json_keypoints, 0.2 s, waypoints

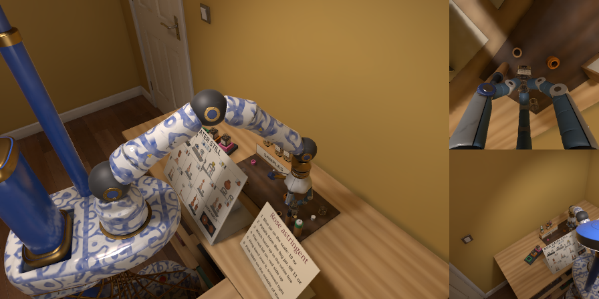R 624 -47 86, 0 0 -100, 86 50 0, 15, tips 0 -15 146, 12 7 146, -15 9 147. Base. Camera 217 -645 978, 19 71 -68, 96 -29 -4
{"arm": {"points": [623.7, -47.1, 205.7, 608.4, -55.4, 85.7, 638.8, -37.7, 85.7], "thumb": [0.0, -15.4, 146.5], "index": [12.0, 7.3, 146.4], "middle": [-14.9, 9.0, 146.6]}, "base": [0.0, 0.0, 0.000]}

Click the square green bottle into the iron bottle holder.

{"arm": {"points": [623.8, -47.1, 208.4, 614.9, -51.8, 88.4, 632.5, -41.5, 88.4], "thumb": [0.0, -4.7, 141.7], "index": [-0.8, -0.5, 139.3], "middle": [-2.7, 2.2, 140.0]}, "base": [0.0, -0.1, 0.000]}
